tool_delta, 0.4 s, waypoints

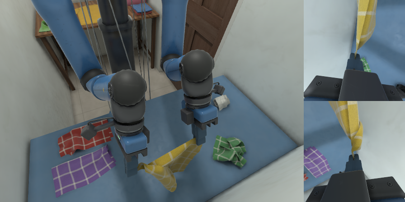R -44 421 94, 0 85 -52, 46 -47 -76, 2. L 153 422 180, 19 87 -45, -35 49 80, 2. Base. Camera 1444, 2 79 61, 100 -2 0

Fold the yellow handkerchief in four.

R499496502500504503498 L502499497500500500498 B500500500
